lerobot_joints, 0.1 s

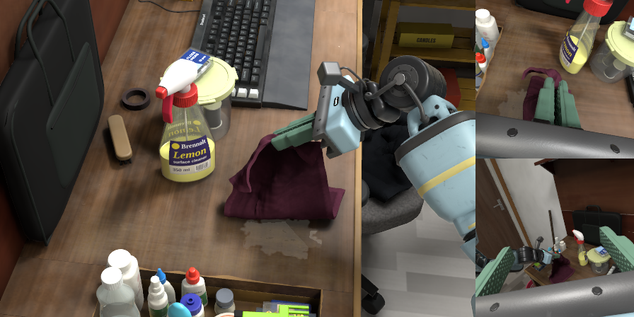R joints 67 38 -22 131 -82 53 -12, 409 -59 506, 16 98 -7, 99 -16 -2, 110. L joints 6 30 -5 135 -16 -78 -126, 410 386 150, 68 42 -60, 52 -85 -1, 4. Torso joints 427. Camera -31 969 852, 47 -52 -71, -74 -67 0
{"right_j1.pos": 66.8, "right_j2.pos": 37.6, "right_j3.pos": -21.6, "right_j4.pos": 131.0, "right_j5.pos": -82.4, "right_j6.pos": 53.0, "right_j7.pos": -11.7, "right_grip.pos": 100, "left_j1.pos": 5.9, "left_j2.pos": 30.1, "left_j3.pos": -5.2, "left_j4.pos": 135.4, "left_j5.pos": -15.7, "left_j6.pos": -78.2, "left_j7.pos": -126.3, "left_grip.pos": 4, "t1.pos": 427.2}

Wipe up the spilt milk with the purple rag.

{"right_j1.pos": 66.8, "right_j2.pos": 37.5, "right_j3.pos": -21.6, "right_j4.pos": 131.0, "right_j5.pos": -82.5, "right_j6.pos": 53.0, "right_j7.pos": -11.7, "right_grip.pos": 100, "left_j1.pos": 5.9, "left_j2.pos": 30.0, "left_j3.pos": -5.2, "left_j4.pos": 135.4, "left_j5.pos": -15.8, "left_j6.pos": -78.3, "left_j7.pos": -126.2, "left_grip.pos": 0, "t1.pos": 427.2}
